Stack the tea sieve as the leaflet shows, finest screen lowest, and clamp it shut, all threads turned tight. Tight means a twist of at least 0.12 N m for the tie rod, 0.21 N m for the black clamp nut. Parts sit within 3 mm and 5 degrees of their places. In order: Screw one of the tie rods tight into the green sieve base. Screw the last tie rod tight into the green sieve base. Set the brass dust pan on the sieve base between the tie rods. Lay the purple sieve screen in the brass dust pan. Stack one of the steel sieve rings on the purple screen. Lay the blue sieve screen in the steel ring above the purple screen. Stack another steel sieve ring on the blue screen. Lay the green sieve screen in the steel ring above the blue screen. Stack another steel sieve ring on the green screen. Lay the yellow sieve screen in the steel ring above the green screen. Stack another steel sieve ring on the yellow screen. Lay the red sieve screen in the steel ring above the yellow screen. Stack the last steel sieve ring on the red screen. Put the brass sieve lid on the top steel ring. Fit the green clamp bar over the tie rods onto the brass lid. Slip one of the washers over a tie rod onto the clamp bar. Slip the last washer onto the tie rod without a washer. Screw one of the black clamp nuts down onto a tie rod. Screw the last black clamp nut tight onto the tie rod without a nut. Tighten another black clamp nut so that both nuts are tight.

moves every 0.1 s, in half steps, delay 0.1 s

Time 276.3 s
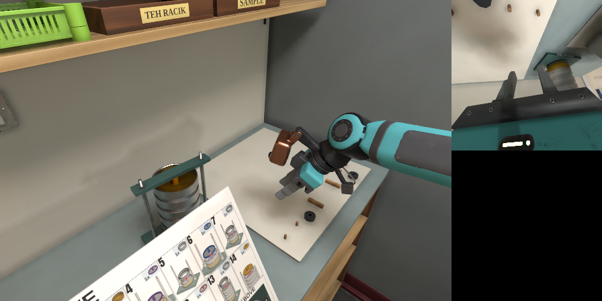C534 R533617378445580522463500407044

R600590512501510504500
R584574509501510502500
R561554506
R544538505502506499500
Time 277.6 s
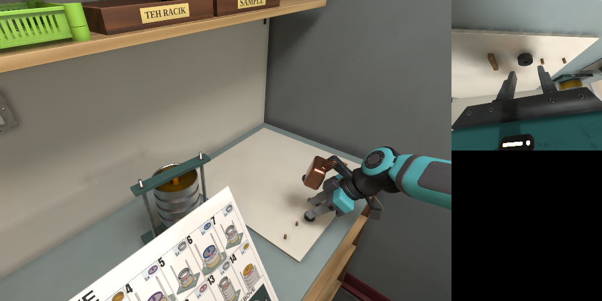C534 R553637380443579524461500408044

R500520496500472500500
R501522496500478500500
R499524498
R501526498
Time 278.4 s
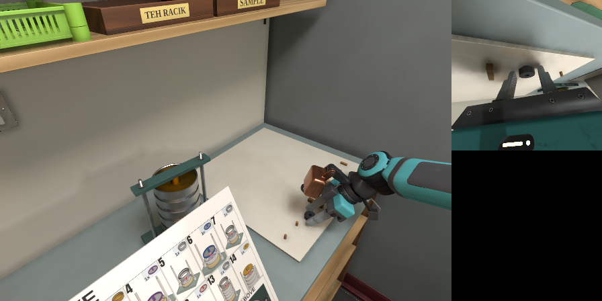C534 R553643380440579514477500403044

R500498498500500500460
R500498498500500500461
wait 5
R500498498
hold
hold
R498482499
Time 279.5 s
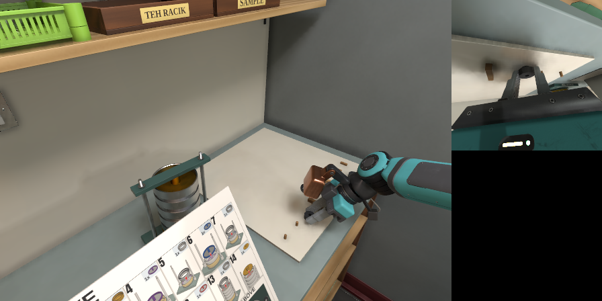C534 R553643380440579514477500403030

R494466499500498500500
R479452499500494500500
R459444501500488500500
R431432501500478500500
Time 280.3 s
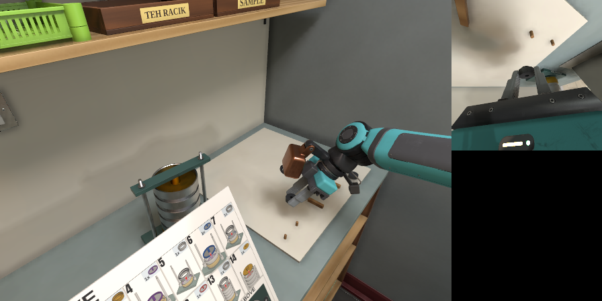C534 R535624381439579503495500400030

R372384505498460502500
R372384505498460502500
R373386506500460502500
R374386504500460502500
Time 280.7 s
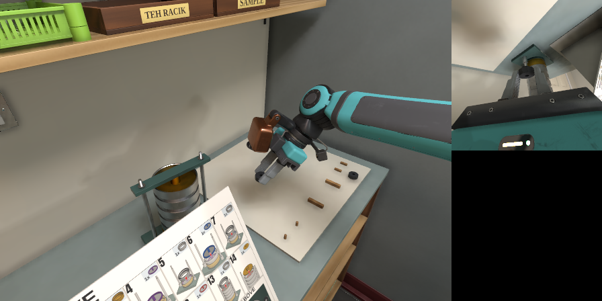C534 R514605382440579489518500402030

R378390504500460502500
R389400502499464502500
R406414503499470504500
R430436502498478504500
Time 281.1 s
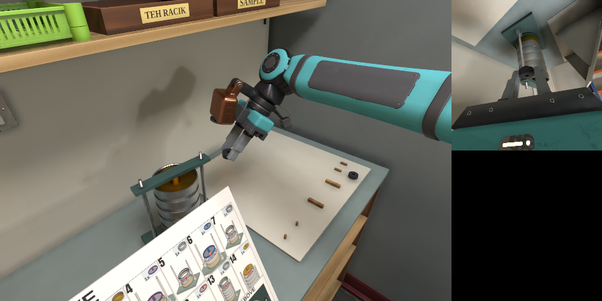C534 R493587383445580476540500408030

R453454502499484502500
R475474501
hold
hold
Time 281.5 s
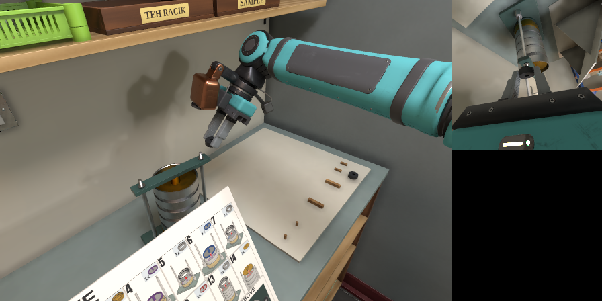C534 R485580383446579471548500412030

hold
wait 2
R490498492
R480500487
R469500481
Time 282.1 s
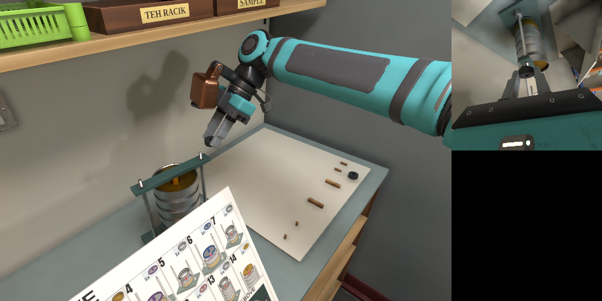C534 R485580383446579470548500412030

R468502480
R473504483
R484508487
R494506494
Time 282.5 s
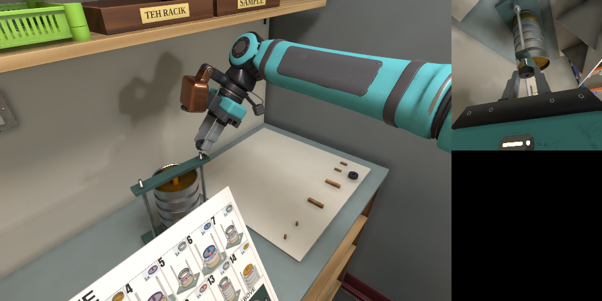C534 R479581380446579471548500412030

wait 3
R501498498
hold
R501500498
R501502498
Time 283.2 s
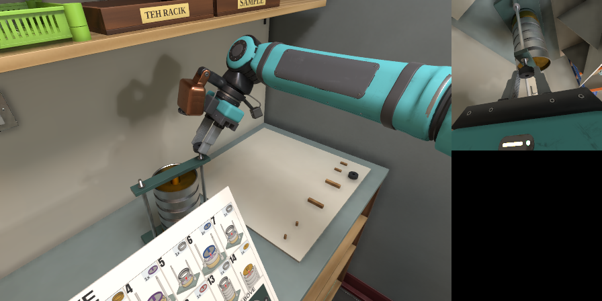C534 R478582380446579470548500412030

R502504496
R502504496
hold
hold
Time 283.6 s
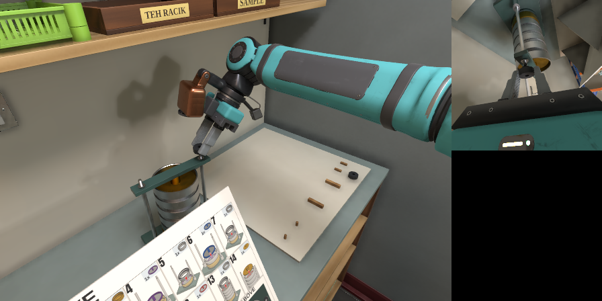C534 R478583379446579470548500412030

hold
R503504499
R503508499
R503512499
R501512498
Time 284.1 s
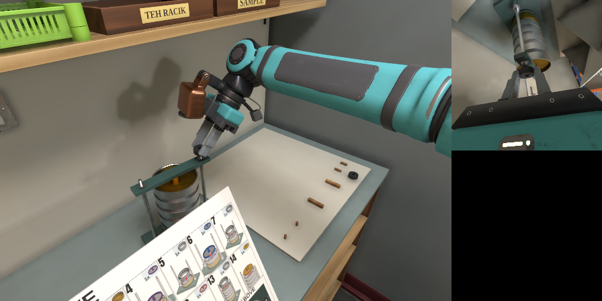C534 R478584379446579470548500412030

R501508498
hold
hold
R500498500502526501500
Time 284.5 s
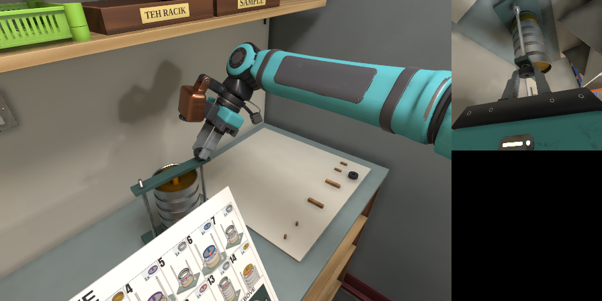C534 R478586379446579470548500412030

R500498500502552501500
R499498502502584501500
R499498502502604501500
R501498502501608502500
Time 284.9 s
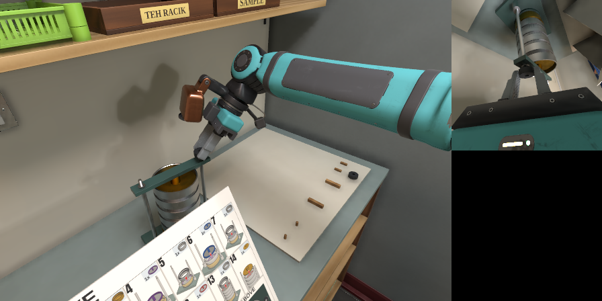C534 R478586380441579484526500403030

R502498502502602502500
R502498502500592502500
R502498502500586502500
R503498501501584502500
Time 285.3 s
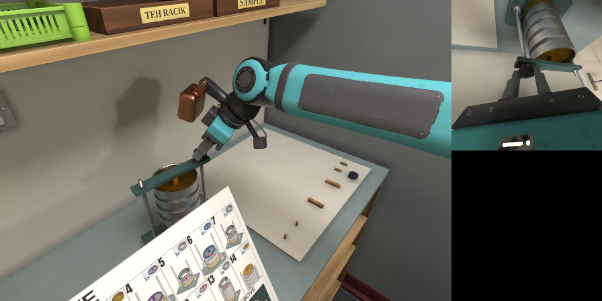C534 R478586380442579521466500406030

R503498501501582502500
R503498501500582500500
R503498500500584500500
R503498500500584500500
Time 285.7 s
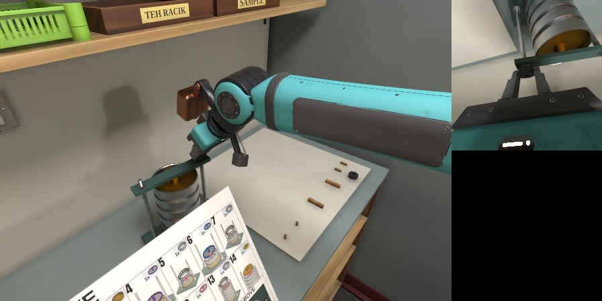C534 R479586381459579546426500433030

R504498501500590500500
R504498500500600500500
R504498500500610500500
R506498499500620500500
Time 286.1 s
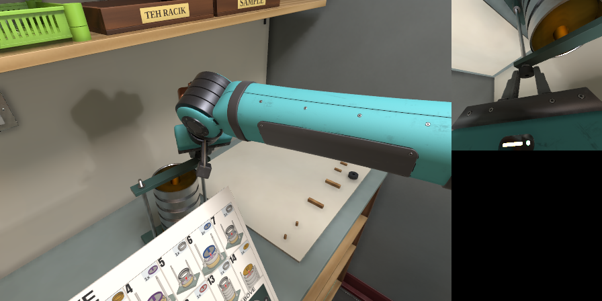C534 R479586381487579560402500479030

R506498498500628500500
R506498497500632500500
R505498496500630500500
R504498495500614500500
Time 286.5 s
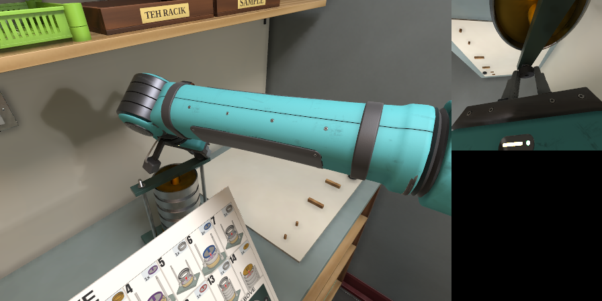C534 R480586381530579554413499549030

R503498495500590500500
R503498497500556500500
R501498498500520500514
R501498498500480500500
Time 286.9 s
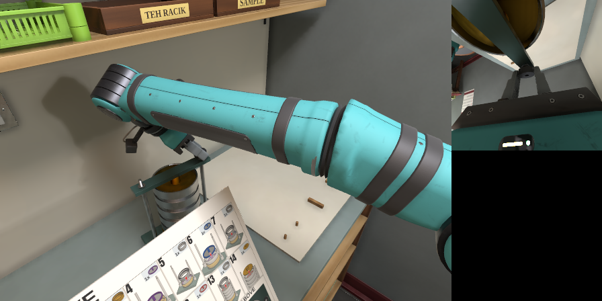C534 R480586380554579529453500589030

R500498500499442502500
R502496501499406502500
R502496501500380500500
R499496501501366501500
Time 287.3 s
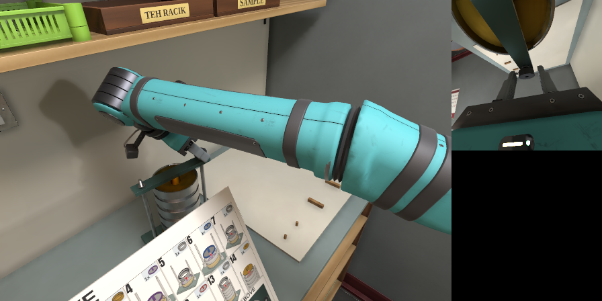C534 R480586381546579541433500575044

R498496501501364502500
R498496501502370504500
R498496499503378503500
R498494496502390504500
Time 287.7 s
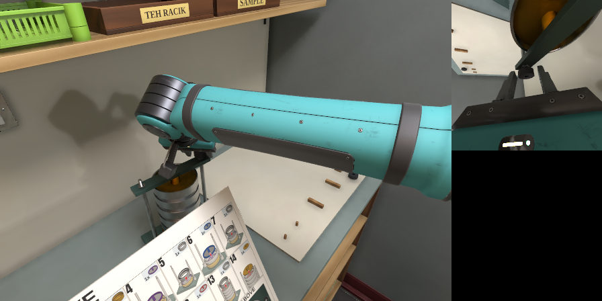C534 R479586381505579561400501507044

R500494498502402502500
R501494498501412502500
R501494498501416503500
R499494497501418503500
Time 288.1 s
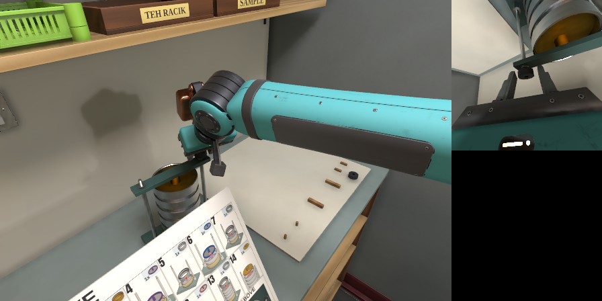C534 R479586381469579553414501449044

R500494497500418503500
R500494497500420503500
R500494497500416503500
R501496497499410503500
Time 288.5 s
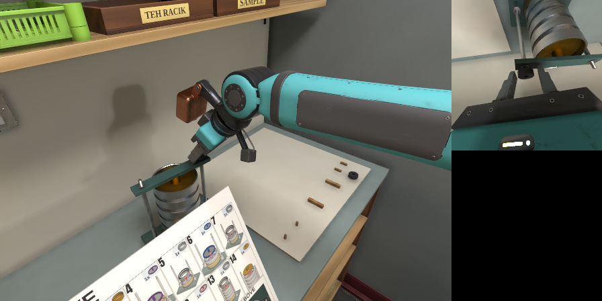C534 R478586380448579532447500415044

R501496497501406502500
R501498496500394500500
R501496494500382500500
R502496494498370500500
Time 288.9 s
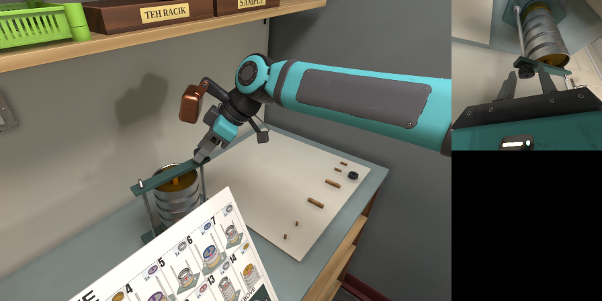C534 R478586380439579502499501400044

R505496497498364502500
R506496496497374501500
R505496496497392501500
R504496496496426499500
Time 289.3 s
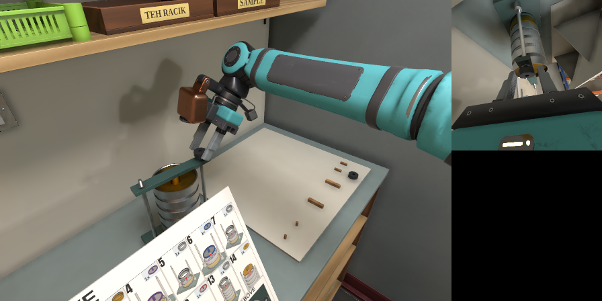C534 R478586379454579459568502427044

hold
hold
R503498498500496500500
hold
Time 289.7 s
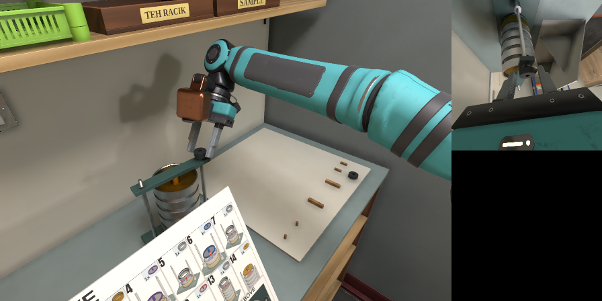C534 R479586379470579446588500452044

R502498499
hold
R502496499499500498500
R502496499499500498477
hold
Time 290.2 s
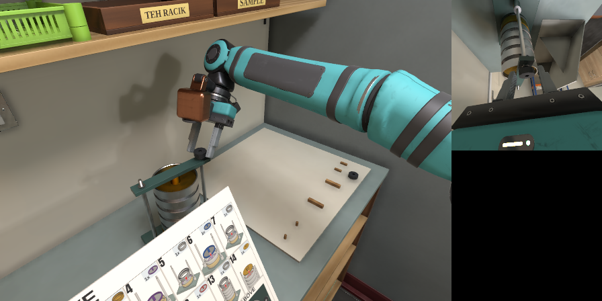C534 R479586379470579446588500453044

hold
hold
R502498499500502500500
R502498499500520500500
R502498499500546500500
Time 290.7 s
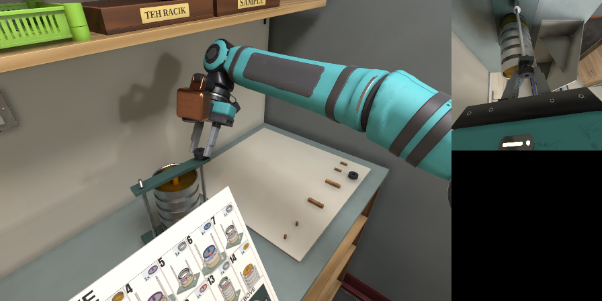C534 R479586379471579446588500453030

R500498500502580499500
R498498501502610499500
R498498501502628499500
R500498503500634500500
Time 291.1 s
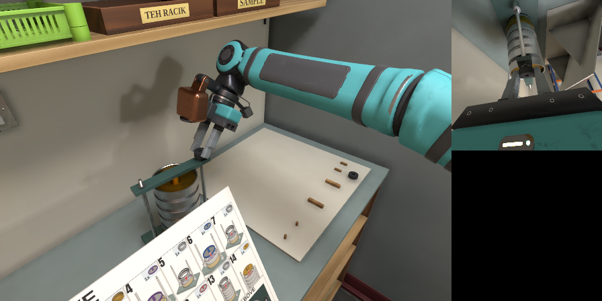C534 R478586379453579461564500423030

R501498503501626503500
R501498502501614502500
R502498502502604502500
R502498502502596502500
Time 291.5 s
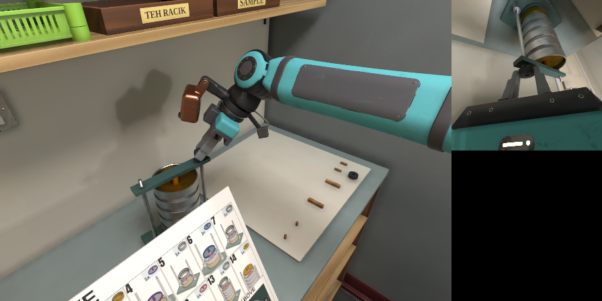C534 R478586380439579503494500400030

R502498502502590502500
R503498501503584501500
R504498500500582500500
R504498499500582500500
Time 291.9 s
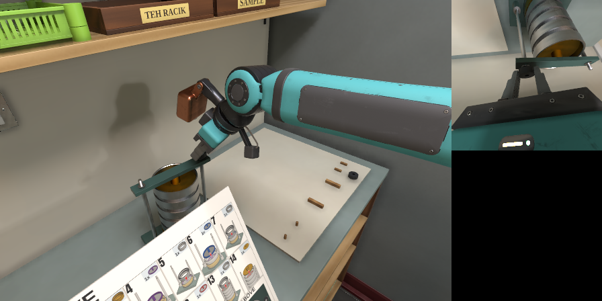C534 R478586381450579535443500418030

R504498499502582499500
R504498498501584499500
R506498499500590500500
R505498498500600500500
